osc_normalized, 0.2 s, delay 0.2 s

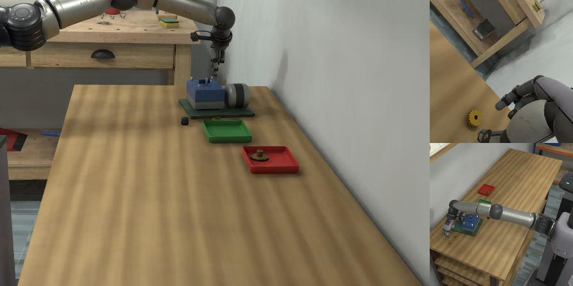R 333 -666 75, -1 -2 -100, 100 7 -1, 19, tips 12 17 105, 13 61 105, 5 37 62, -8 34 56. Base. Camera -1633 -618 549, 94 -3 -34, -1 -100 4

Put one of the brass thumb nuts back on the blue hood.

[0.008, -0.006, -0.032, 0.000, 0.000, 0.000, 0.51, 0.000, 0.000, 0.000, 0.000, 0.000, 0.000, 0.000, 0.000, 0.000, 0.000, 0.000, 0.000, 0.000, 0.000, 0.000]
